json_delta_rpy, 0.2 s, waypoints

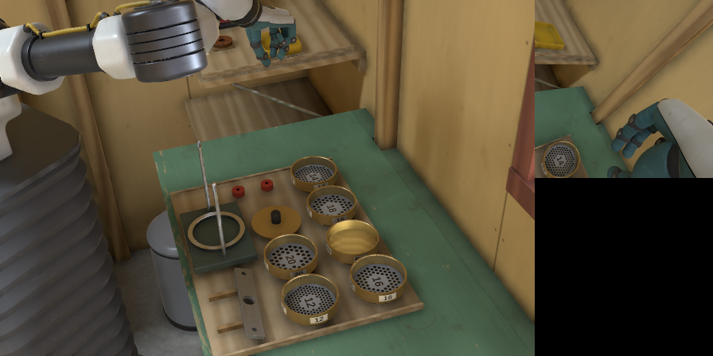R 460 -347 1195, 12 -1 -99, 99 -4 12, 16, tips 15 32 124, 24 62 126, 6 63 126, -10 40 66, -21 39 59. Base. Camera -495 -1131 1820, 61 52 -60, 61 -79 -7

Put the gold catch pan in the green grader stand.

{"arm": {"position": {"x": 36.0, "y": -93.8, "z": 10.8}, "rotation": {"roll": -0.9, "pitch": -7.8, "yaw": -5.5}, "thumb": {"thumb_x": -0.1, "thumb_y": -0.7, "thumb_z": 0.2}, "index": {"index_x": 0.0, "index_y": 0.0, "index_z": -0.1}, "middle": {"middle_x": 0.0, "middle_y": -0.1, "middle_z": 0.0}, "ring": {"ring_x": -0.1, "ring_y": -0.7, "ring_z": 0.6}, "little": {"little_x": 0.2, "little_y": 0.0, "little_z": 0.0}}, "base": {"forward": -0.4, "left": -0.4, "turn_left": 0.0}}
